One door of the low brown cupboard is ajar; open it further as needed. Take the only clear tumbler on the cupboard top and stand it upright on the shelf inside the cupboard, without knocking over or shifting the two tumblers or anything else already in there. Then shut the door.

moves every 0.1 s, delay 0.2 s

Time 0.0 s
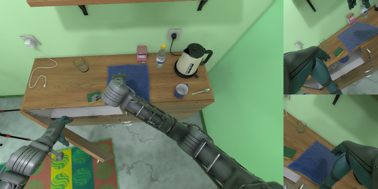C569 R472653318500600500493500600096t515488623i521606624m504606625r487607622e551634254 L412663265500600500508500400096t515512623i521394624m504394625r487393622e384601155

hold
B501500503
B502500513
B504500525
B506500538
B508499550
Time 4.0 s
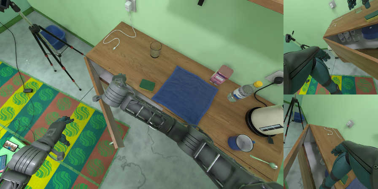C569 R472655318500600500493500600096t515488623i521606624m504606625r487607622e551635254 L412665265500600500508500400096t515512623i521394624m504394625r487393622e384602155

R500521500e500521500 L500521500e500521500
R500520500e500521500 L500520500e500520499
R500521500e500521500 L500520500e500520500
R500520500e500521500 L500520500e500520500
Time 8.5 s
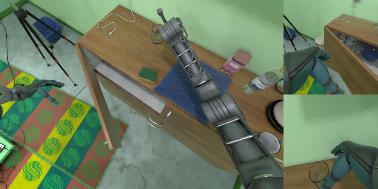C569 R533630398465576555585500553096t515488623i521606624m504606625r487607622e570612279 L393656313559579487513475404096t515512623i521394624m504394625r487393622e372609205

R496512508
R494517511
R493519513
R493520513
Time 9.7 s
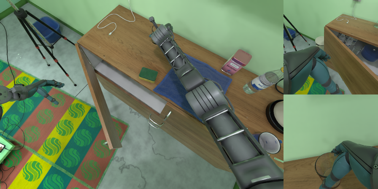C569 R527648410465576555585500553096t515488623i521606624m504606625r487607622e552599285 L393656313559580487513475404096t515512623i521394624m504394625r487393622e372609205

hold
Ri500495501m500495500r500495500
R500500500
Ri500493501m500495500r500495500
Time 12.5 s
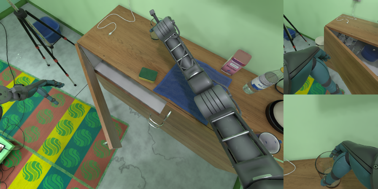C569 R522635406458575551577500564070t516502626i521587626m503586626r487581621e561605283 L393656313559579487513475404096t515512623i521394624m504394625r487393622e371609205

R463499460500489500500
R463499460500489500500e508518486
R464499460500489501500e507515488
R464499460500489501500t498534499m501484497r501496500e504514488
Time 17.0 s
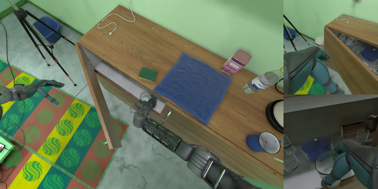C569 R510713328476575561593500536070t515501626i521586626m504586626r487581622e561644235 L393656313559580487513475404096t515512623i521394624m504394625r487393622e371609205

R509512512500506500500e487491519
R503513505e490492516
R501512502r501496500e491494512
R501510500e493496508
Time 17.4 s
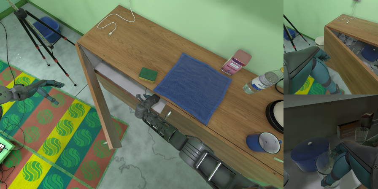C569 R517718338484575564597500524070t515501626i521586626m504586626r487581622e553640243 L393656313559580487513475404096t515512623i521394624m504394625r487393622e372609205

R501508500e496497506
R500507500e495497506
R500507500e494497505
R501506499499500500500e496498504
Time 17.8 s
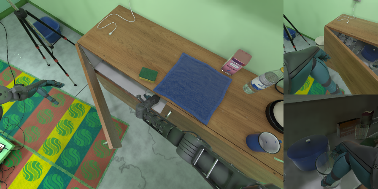C569 R518724339485575564597500523070t515501626i521586626m504586626r488581622e550638247 L393656313559579487513475404096t515512623i521394624m504394625r487393622e372609205

Re498499502
Rt501533499i498473496m500485498r500494499
Rr500496499
R502506498t500525501i498480498m500489499r500497500
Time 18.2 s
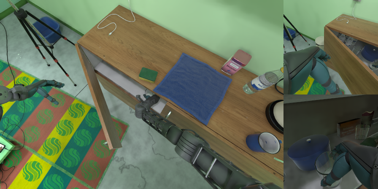C569 R518724339486575565597499523070t515501626i522586626m504586625r488581622e549637249 L393656313559579487513475404096t515512623i521394624m504394625r487393622e372609205

R501505498t500508501i499493500m500496500r500499500
R501504498t500499500i500501500m500501500r500502500
R502503498t500497500i500503500m500503500r500504500e505501502
R502502498t500496500i500505500m500505500r500506500e507501503
R502500500t499493498i500519498m500521499r500523500e505501501
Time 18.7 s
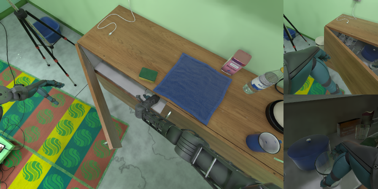C569 R517725339486575564597499523074t516498626i522588626m504587626r487582622e549637249 L393656313559579487513475404096t515512623i521394624m504394625r487393622e372609205

R500499500t499492498i499520497m500520499r500520500e502501498
R499499500t499492498i499512498m500513499r500514499
R500498499t500496499i499501500m500502500r500506499
R501492495r500503499
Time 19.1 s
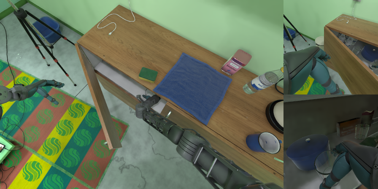C569 R518724338485575564597500523096t515490624i522607624m504607625r487603622e550637249 L393656313559579487513475404096t515512623i521394624m504394625r487393622e371609205

R503485490
R504479485
R504475483
R503473482
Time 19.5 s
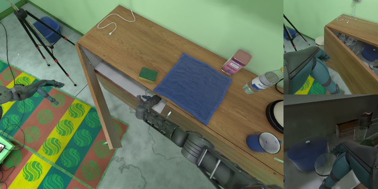C569 R519720336485576564597500523096t515488623i521606624m504607625r487607621e556639247 L393656313559579487513475404096t515512623i521394624m504394625r487393622e372609205

R501473482
R495477482500497500500
R488482482500494500500
R477485479501490500500e511502492
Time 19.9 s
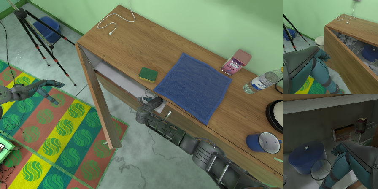C569 R519709328485576564597500523096t515488623i521606624m504607625r487607621e567643240 L393656313559579487513475404096t515512623i521394624m504394625r487393622e371609205

R468485475501486500500e508501494 L500501499
R462484472500484500500e506502493 L504504494499501497500
R461483471500483500500e504502493 L509509488499502494500
R465482474500483500500e505501495 L516517479498502490500
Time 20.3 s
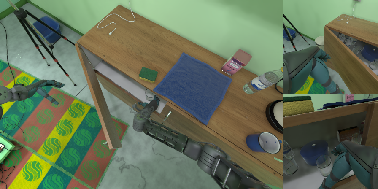C569 R508702318475575561592500539096t515488623i521606624m504607625r487607621e572644236 L393656312560579487513475404096t515512623i521394624m504394625r487393622e372609205

R471480479500485500500e506499498 L521522472498503487500
R480481486500489500500e505499500 L525526467497504484500
R486481491500493500500e503500501 L527527465497505483500
R490474494e501500502 L527528464497505483500
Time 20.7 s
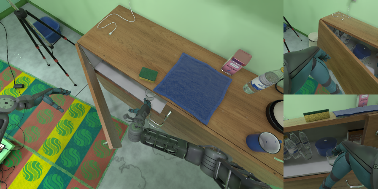C569 R494694308462575553581500559096t515488623i521606624m504607625r487607621e574644234 L401663303571568482504471405096t515512623i521394624m504394625r487393622e374613199

R491465495e498499503 L527528464497504483500
R493456498e497498505 L528528464497505482500
R496449500e497498507 L529529464497505482500
R498446501e496498509 L529529464497505483500
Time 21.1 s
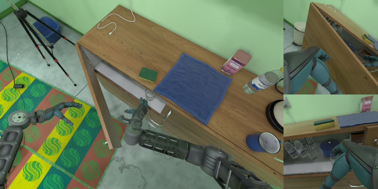C569 R489681305460576551578500562096t515488623i521606624m504607625r487607621e574644235 L413674287584548474490467406096t515512623i521394624m504394625r487393622e381620191

R498447501e494497511 L528528464497504483500
R498451502e492497511 L525526467497504484500
R498457502e491497511 L522522472497504487500
R499469501e492498509 L517516480498503491500
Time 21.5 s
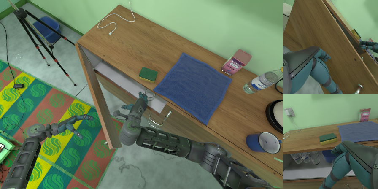C569 R488659305459576551578500562096t515488623i521606624m504607625r487607621e573643238 L425685271591523467475468409096t515512623i521394624m504394625r487393622e390628186

R499480501e494498506 L511510487499502494500
R499490500 L505505494
hold
L499500500500500500500
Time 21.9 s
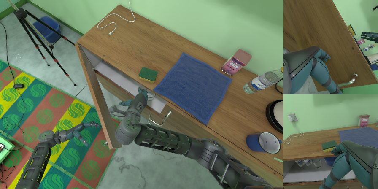C569 R488647306460576551578500562096t515488623i521606624m504607625r487607621e569642242 L432690264592511463468469410096t515512623i521394624m504394625r487393622e396632185

hold
L501500500
L507501503
L513500506
L517500508
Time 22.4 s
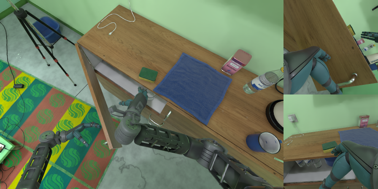C569 R488647306460576551578500562096t515488623i521606624m504607625r487607621e569642242 L432690263592511463468469410096t515512623i521394624m504394625r487393622e396632186

L519500509
L519500509500501500500
L519500508
L520500508500501500500
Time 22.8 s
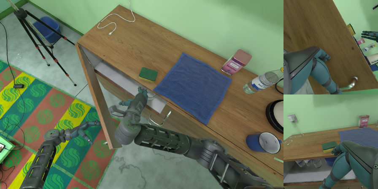C569 R488647306460576552578500562096t515488623i521606624m504607625r487607621e569642242 L438691266592511463468469410096t515512623i521394624m504394625r487393622e398634187

L520500508500502500500
L525500511500503500500
L530500514500503500500
L537500518500504500500
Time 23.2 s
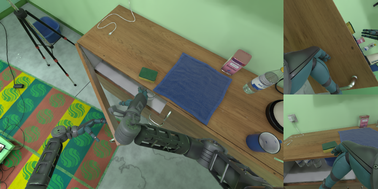C569 R488647306460576552578500562096t515488623i521606624m504607625r487607621e569642242 L446691270591510461466469411096t515512623i521394624m504394625r487393622e401636189

L541500520500505500500
L541499522500505500500
L538499523500504500500
L535500523500504500500
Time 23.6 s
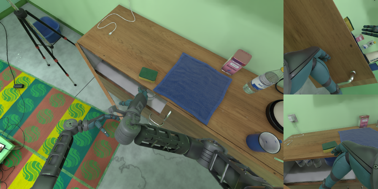C569 R488647306460576552578500562096t515488623i521606624m504607625r487607621e569642242 L461691277589510455460469414096t515512623i521394624m504394625r487393622e406640197

L534500523500504501500
L532500523500503501500
L529500523500503500500
L527500521500503500500
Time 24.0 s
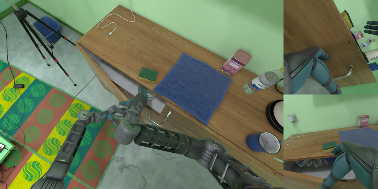C569 R488647306460576552578500562096t515488623i521606624m504607625r487607621e569642242 L476691286586510450455469416096t515512623i521394624m504394625r487393622e414643208

L525500520501503500500
L522500519500503500500
L520500519500503500500
L519500519
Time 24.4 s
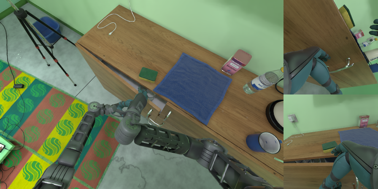C569 R488647306460576552578500562096t515488623i521606624m504607625r487607621e569642242 L488691295583510446451469418096t515512623i521394624m504394625r487393622e422643220

L517500518500502500500
L514500515
L511499512500501501500
L507500506
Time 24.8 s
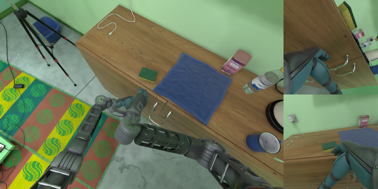C569 R488647306460576552578500562096t515488623i521606624m504607625r487607621e569642242 L496691303581510443448469420096t515512623i521394624m504394625r487393622e429641232

R500500500
hold
hold
Lm500498500
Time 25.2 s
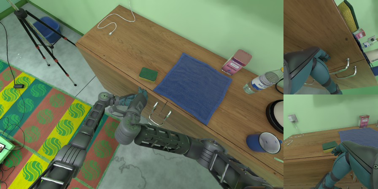C569 R488647306459576551578500562096t515488623i521606624m504607625r487607621e569642242 L499691306581511442447469421096t515512623i521394624m504395626r487393622e431640236

Lm500497499
L498499498
L494498493m500497499
L489496485
L483495477m500501500
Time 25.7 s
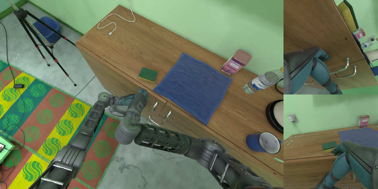C569 R488647306460576552578500562096t515488623i521606624m504607625r487607621e569642242 L498690305581511442447469421096t515512623i521394624m504393625r487393622e431640235

L481495473e477505470
L481494474
L484495479
L489496486
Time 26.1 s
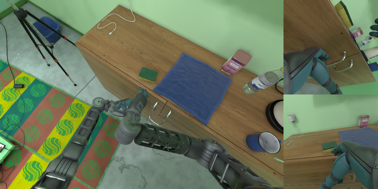C569 R488647306459576551578500562096t515488623i521606624m504607625r487607621e569642242 L492688296581511442448469421096t515512623i521394624m504393625r487393622e424643225

L494498492
L498499497
hold
hold
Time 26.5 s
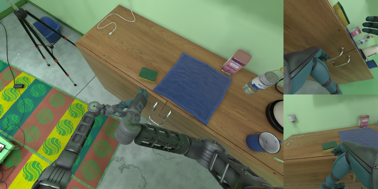C569 R488647306459576551578500562096t515488623i521606624m504607625r487607621e569642242 L487687290581511442447469421096t515512623i521394624m504393625r487393622e418643217

hold
hold
hold
hold
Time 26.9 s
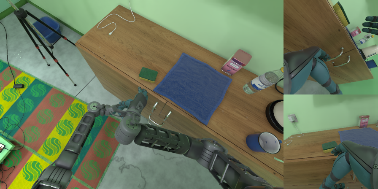C569 R488647306460576552578500562096t515488623i521606624m504607625r487607621e569642242 L488687290581511442447469421096t515512623i521394624m504393625r487393622e418643217

hold
hold
hold
hold
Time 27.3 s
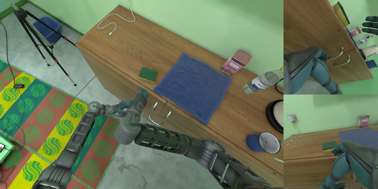C569 R488647306460576552578500562096t515488623i521606624m504607625r487607621e569642242 L488687290581511442447469421096t515512623i521394624m504393625r487393622e418643217

done
